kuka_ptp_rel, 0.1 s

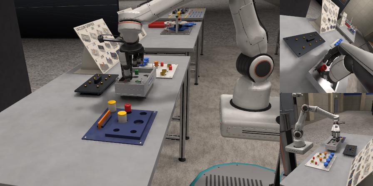R joints -24 14 100 -67 90 84, 592 81 83, 1 -3 -100, 29 -96 3, 31, tips 21 41 176, 34 95 178, 8 91 178, -14 58 86, -31 56 77. Torso joints 374. Base. Camera 251 1203 468, 23 -90 -37, -97 -23 -4

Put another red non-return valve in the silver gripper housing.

PTP_REL {A1 -0.35, A2 -0.86, A3 -0.42, A4 -0.24, A5 0.63, A6 -1.75}
GRIP(40.3)
SET_index({index_x -0.1, index_y -1.3, index_z 0.0})
SET_ring({ring_x 0.4, ring_y -0.1, ring_z 1.7})
SET_little({little_x -0.3, little_y 0.2, little_z 2.0})
